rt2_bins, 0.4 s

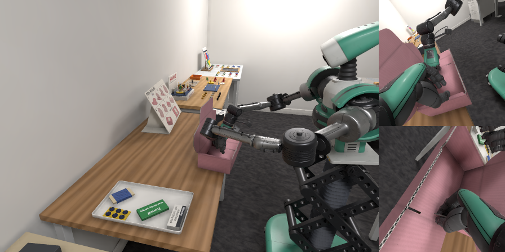R 549 -88 799, 20 -32 -92, 30 92 -26, 0, tips 15 35 124, 19 48 123, 4 47 123, -12 46 120, -27 48 109. L 521 124 901, -17 -20 -97, 1 98 -20, 14, tips 19 -32 123, 21 -61 124, 4 -62 124, -12 -63 121, -28 -83 109. Base. Camera 447 1092 1437, 21 -89 -40, -97 -24 1

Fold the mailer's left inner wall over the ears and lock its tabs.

0 128 128 128 128 128 128 255 128 128 128 128 128 128 128 128 128 128 128 128 128 128 128 140 84 114 167 110 142 173 124 135 129 128 120 129 128 120 130 128 120 129 128 126 128 128 128 128
